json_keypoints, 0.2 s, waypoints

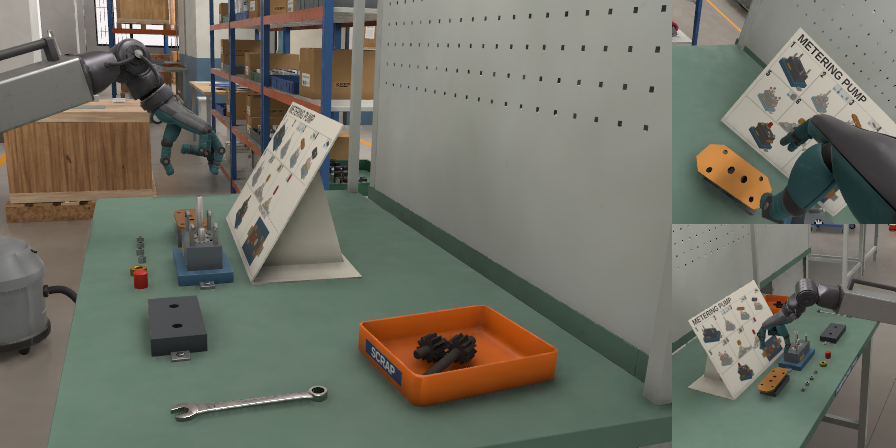R 604 524 149, 0 0 -100, 96 29 0, 69, tips 15 5 122, 24 90 123, 6 90 123, -8 32 78, -18 32 70. Base. Camera 848 -760 388, 3 96 -26, 100 -2 3
{"arm": {"points": [604.0, 524.6, 268.7, 561.5, 511.3, 148.6, 647.1, 537.0, 148.7], "thumb": [14.9, 5.5, 122.2], "index": [23.8, 89.6, 122.8], "middle": [6.2, 90.2, 123.1], "ring": [-8.4, 31.6, 78.2], "little": [-18.3, 32.2, 70.4]}, "base": [0.0, 0.0, 0.000]}

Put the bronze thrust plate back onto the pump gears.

{"arm": {"points": [594.5, 549.1, 232.2, 550.9, 537.0, 112.3, 637.2, 561.8, 112.0], "thumb": [14.9, 5.3, 122.2], "index": [23.8, 89.7, 122.6], "middle": [6.2, 90.4, 123.1], "ring": [-8.4, 31.5, 77.6], "little": [-18.0, 32.3, 70.6]}}
